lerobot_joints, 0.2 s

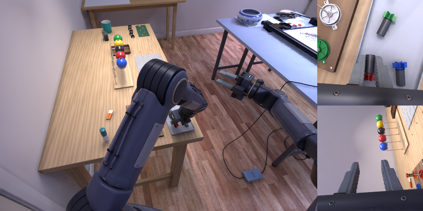R joints 11 79 48 41 28 52 -11, 725 61 246, 25 97 0, -1 0 -100, 36. L joints -23 57 -21 86 -37 47 89, 559 199 42, 12 39 -91, 79 -59 -15, 15. Torso joints 509. Camera 46 35 723, 62 30 -73, 44 -90 0
{"right_j1.pos": 10.9, "right_j2.pos": 79.2, "right_j3.pos": 48.5, "right_j4.pos": 41.2, "right_j5.pos": 27.9, "right_j6.pos": 51.8, "right_j7.pos": -11.4, "right_grip.pos": 33, "left_j1.pos": -23.3, "left_j2.pos": 56.6, "left_j3.pos": -21.1, "left_j4.pos": 85.6, "left_j5.pos": -37.4, "left_j6.pos": 46.8, "left_j7.pos": 89.0, "left_grip.pos": 14, "t1.pos": 508.6}

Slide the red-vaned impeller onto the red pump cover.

{"right_j1.pos": 10.9, "right_j2.pos": 79.2, "right_j3.pos": 48.4, "right_j4.pos": 41.1, "right_j5.pos": 27.9, "right_j6.pos": 51.8, "right_j7.pos": -11.4, "right_grip.pos": 33, "left_j1.pos": -20.6, "left_j2.pos": 56.2, "left_j3.pos": -18.5, "left_j4.pos": 82.7, "left_j5.pos": -37.7, "left_j6.pos": 52.0, "left_j7.pos": 78.7, "left_grip.pos": 0, "t1.pos": 508.6}
